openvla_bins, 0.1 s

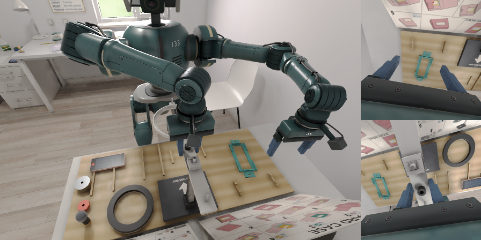R 23 85 485, -2 74 67, -97 14 -18, 35. L 341 99 547, -1 74 68, -100 5 -8, 96. Base. Camera 659, 1 -74 -67

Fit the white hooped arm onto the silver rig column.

128 128 128 128 128 128 130 128 128 128 128 128 128 223 128 128 128
